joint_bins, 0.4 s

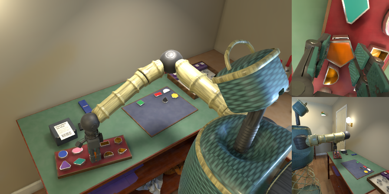R joints 99 8 68 98 96 68 18, 641 184 66, -1 0 -100, 93 -36 0, 46. Torso joints 642. Camera -117 576 1156, 55 -53 -65, -67 -75 4

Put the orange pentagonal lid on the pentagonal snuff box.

126 126 127 125 126 126 128 86 128
